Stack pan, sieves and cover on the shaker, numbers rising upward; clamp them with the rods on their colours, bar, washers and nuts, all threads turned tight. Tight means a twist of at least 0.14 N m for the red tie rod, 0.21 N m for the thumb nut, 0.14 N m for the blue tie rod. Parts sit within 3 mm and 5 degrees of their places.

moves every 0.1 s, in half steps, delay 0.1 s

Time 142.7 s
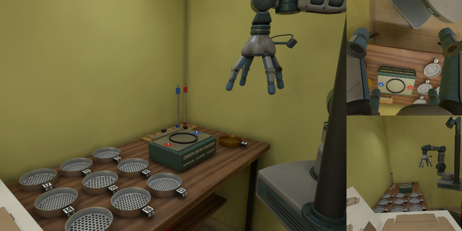C516 R566531452500600500402500481161t500407658i593500658m500593658r407500658e630474422

hold
R500494500
R500480500e500482500
R500464500e500464500
R500454500e500456500
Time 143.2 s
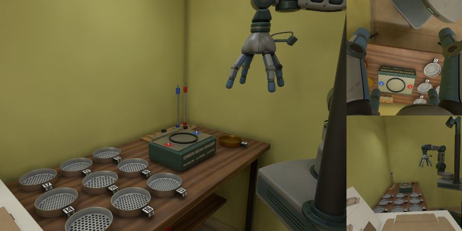C516 R566528452500600500402500481161t500407658i593500658m500593658r407500658e630473422

R500456500e500458500
R500466500e500462500
R500482500e500478500
hold
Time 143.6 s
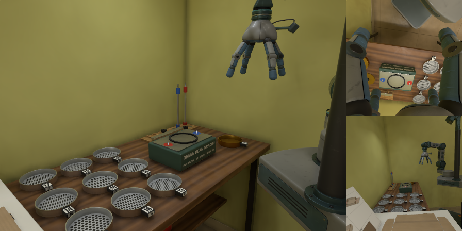C516 R566519452500600500402500481161t500407658i593500658m500593658r407500658e630464422

hold
hold
hold
B500500501
B500500505
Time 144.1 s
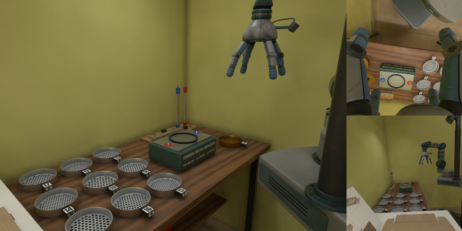C516 R566519452500600500402500481161t500407658i593500658m500593658r407500658e630463422

B500500513
B500500522
B500500529
B500500535
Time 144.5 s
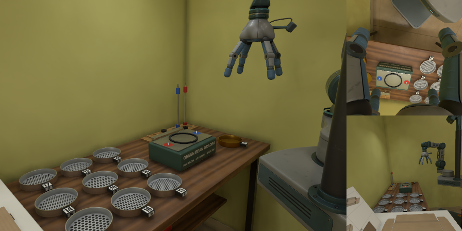C516 R562519450500600500403500476161t500407658i593500658m500593658r407500658e628463423

B500500541
R498500499 B499500548
B499500554
B500500559
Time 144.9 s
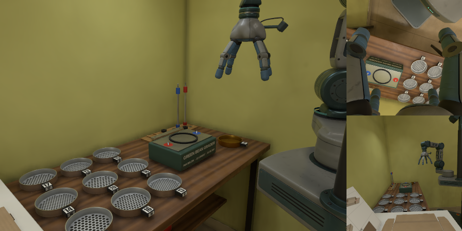C516 R552520443500600500407500463161t500407658i593500658m500593658r407500658e622463425

B500500563
B499500568
B499500572
B500500575
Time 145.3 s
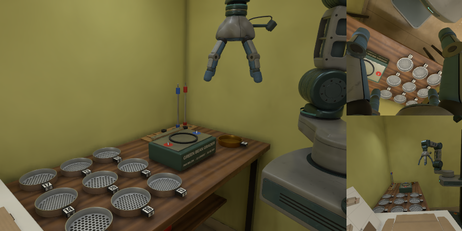C516 R539520430500600500416500445161t500407658i593500658m500593658r407500658e612463426

R500500500 B500500578
B500500580
B499500582
B499500582
